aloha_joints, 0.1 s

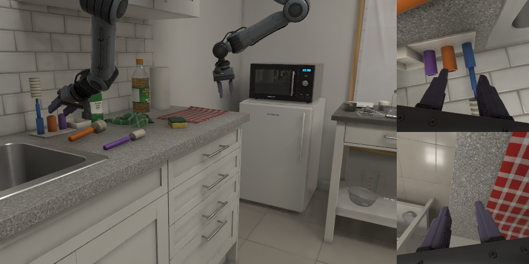R joints -54 12 8 122 -18 -74 93, 90 -340 1028, -10 -16 -98, 95 28 -14, 40. L joints 9 41 -65 82 32 -23 31, 495 277 1013, 84 -1 -54, 22 92 33, 47. Torso joints 771. Base. Camera -479 1092 1220, 43 -87 -24, -89 -45 1
[0.164, 0.711, -1.132, 1.423, 0.555, -0.398, 0.546, 0.50, -0.943, 0.204, 0.141, 2.132, -0.306, -1.297, 1.630, 0.42, 0.771, 0.000, 0.000, 0.000]

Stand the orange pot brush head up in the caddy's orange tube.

[0.207, 0.727, -1.193, 1.464, 0.525, -0.523, 0.445, 0.50, -0.943, 0.206, 0.140, 2.130, -0.305, -1.296, 1.631, 0.42, 0.772, 0.000, 0.000, 0.000]
